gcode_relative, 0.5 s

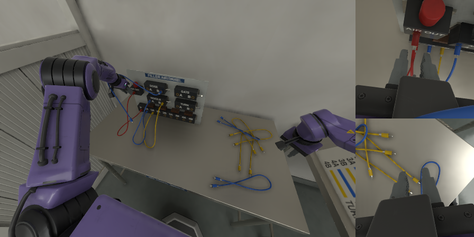R 534 -334 222, 19 -20 -96, -71 -70 0, 25. L 640 554 258, 51 2 -86, 4 -100 0, 25. Base. Head 20 46. Camera 126 27 692, 65 24 -72, 34 -94 0

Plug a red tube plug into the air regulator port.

T2 G91 G1 X-20.0 Y-2.6 Z5.6
